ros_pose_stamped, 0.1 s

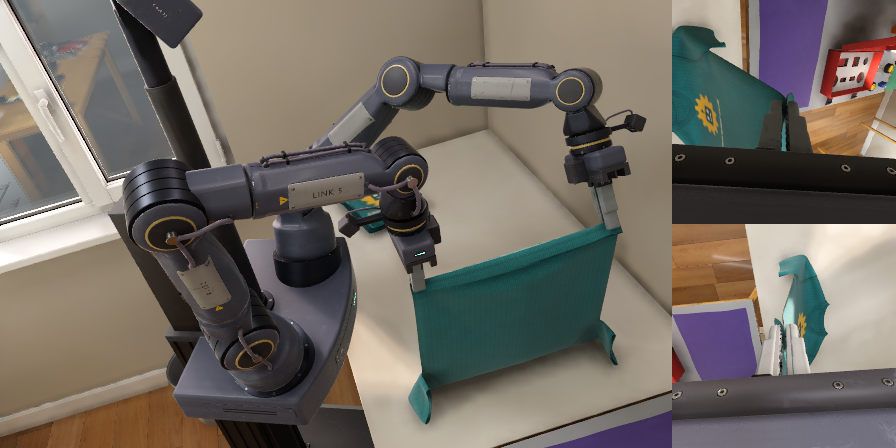R 361 -122 396, 0 1 -100, -39 92 0, 4. L 667 17 394, 21 -48 -85, 34 -78 53, 4. Base. Camera 496 -775 1048, -28 75 -60, 96 20 -20
right_pose: {position: {x: 0.3609, y: -0.1222, z: 0.3963}, orientation: {x: -0.200, y: 0.980, z: 0.002, w: 0.003}}
right_gripper: {position: 0.0041}
left_pose: {position: {x: 0.6673, y: 0.0169, z: 0.3937}, orientation: {x: 0.941, y: 0.195, z: 0.058, w: 0.269}}
left_gripper: {position: 0.0040}
base: {forward: 0.0000, left: 0.0000, turn_left: 0.000}

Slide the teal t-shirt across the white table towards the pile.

right_pose: {position: {x: 0.3632, y: -0.1293, z: 0.4200}, orientation: {x: -0.200, y: 0.980, z: 0.001, w: 0.002}}
right_gripper: {position: 0.0034}
left_pose: {position: {x: 0.6688, y: 0.0105, z: 0.4174}, orientation: {x: 0.936, y: 0.193, z: 0.062, w: 0.286}}
left_gripper: {position: 0.0016}
base: {forward: 0.0001, left: 0.0002, turn_left: -0.001}
